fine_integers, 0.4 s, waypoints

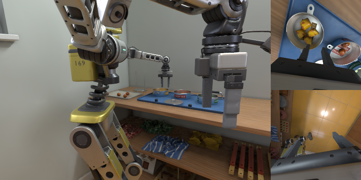R 376 -413 212, 0 0 -100, 0 -100 0, 110. L 347 539 93, -1 -4 -100, 97 -25 0, 40. Base. Camera 239 -756 332, -10 97 -20, 99 10 -4
37587,-41311,21216,-31414,1,1,11000,34704,53886,9260,24650,19049,-518,3962,0,0,0

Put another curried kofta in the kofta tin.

37605,-41321,21196,-31416,0,0,11000,20191,56209,8276,24684,18545,-1175,3962,8,-7,-3
